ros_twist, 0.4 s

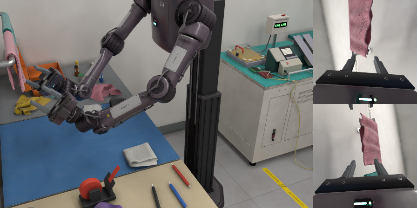R 694 20 1168, 64 42 64, -71 0 71, 56. L 692 215 1170, 71 0 71, 71 0 -71, 55. Base. Camera 754 1335 1744, -35 -79 -50, -91 41 -1

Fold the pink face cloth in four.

right_twist: {linear: {x: 0.080, y: 0.029, z: 0.097}, angular: {x: 0.00, y: 0.00, z: 0.00}}
right_gripper: {position: 0.056}
left_twist: {linear: {x: 0.072, y: 0.002, z: 0.103}, angular: {x: 0.00, y: -0.01, z: 0.00}}
left_gripper: {position: 0.055}
cmd_vel: {linear: {x: 0.000, y: 0.000}, angular: {z: 0.000}}
